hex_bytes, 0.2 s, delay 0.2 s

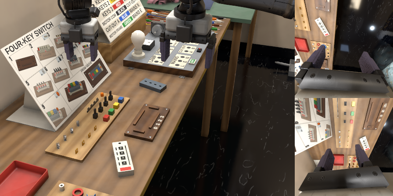R -188 468 992, 0 100 1, 99 0 -14, 60. L 93 387 803, 0 100 0, 94 0 -34, 94. Base. Camera 1528, 0 53 85, 100 0 0

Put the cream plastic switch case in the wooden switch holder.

6859358D97FE80A7405C9800800800800800800000800800800
